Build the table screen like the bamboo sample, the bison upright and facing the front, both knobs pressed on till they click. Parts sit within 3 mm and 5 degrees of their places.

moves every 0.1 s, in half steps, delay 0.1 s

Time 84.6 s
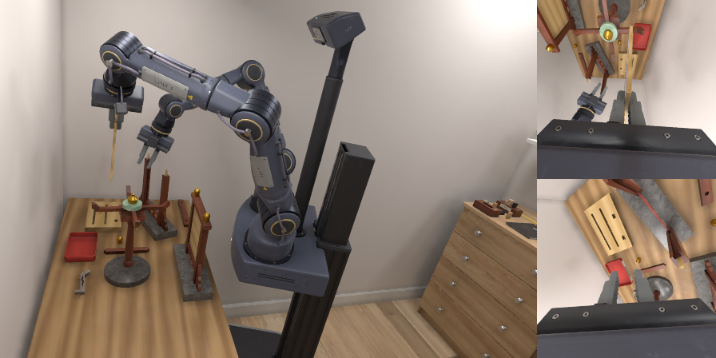C523 R416638552470595492595530492030e494550598 L416583483481586547405496468005e503549446

R521564441480546497500
R522584450481546495500
R521590459482546493500
R520594464481548492500
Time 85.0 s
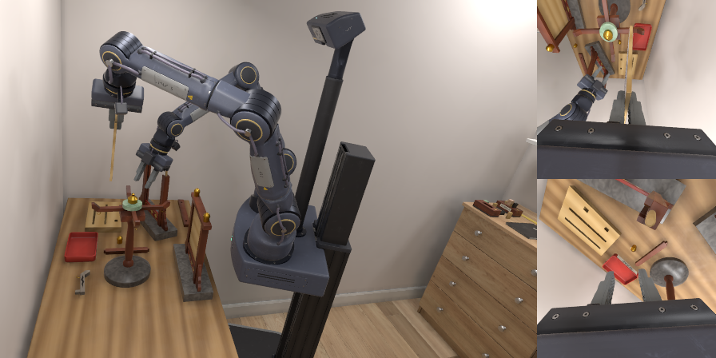C523 R420652540469595489588524458037e489551588 L416583483481586547405496468005e503549446

R518598464481550492500
R514596462482548493500
R508594458484548495500
R500594454484550495500
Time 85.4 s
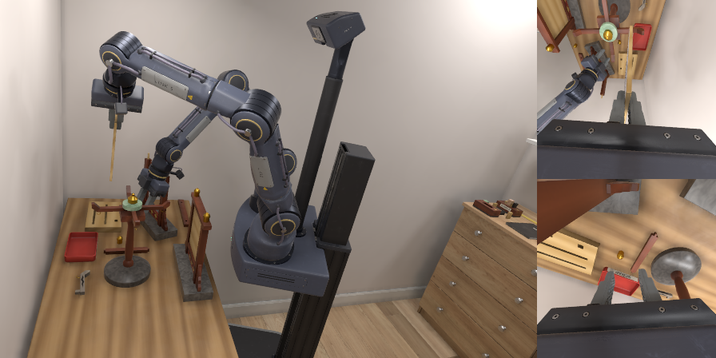C523 R423673532470595488569512428037e481557574 L416583483481586547405496468005e503549446

R492586453485548497500
R488572454486542498500
R486556458489536499500
R487534470493524500500
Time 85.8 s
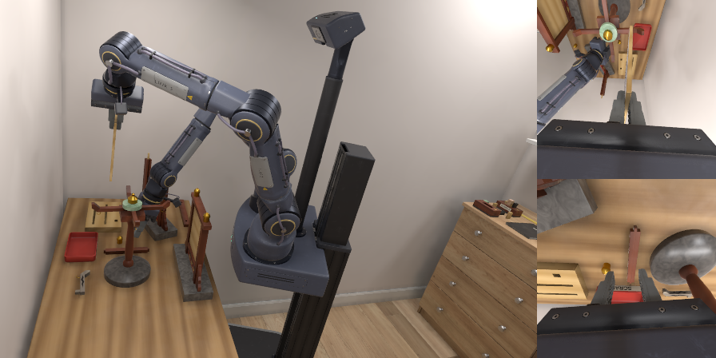C523 R421690522469594488542502409037e475568555 L415583483481586547405496468005e503549446

R492518483496514501500
hold
hold
hold
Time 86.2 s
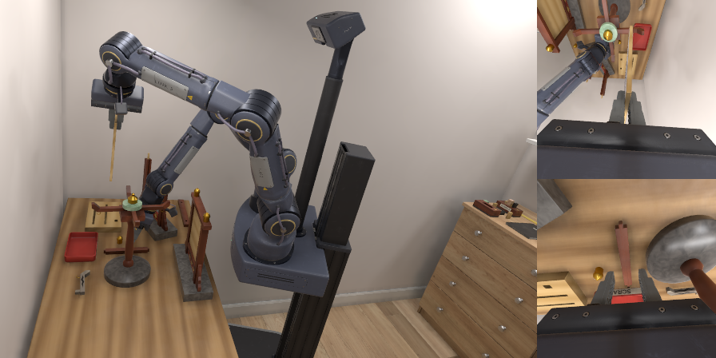C523 R419693519468594488534500406037e474573549 L416583483481586547405496468005e503549446

hold
R500506500
R498514501
R496528501
R496536501500498500500
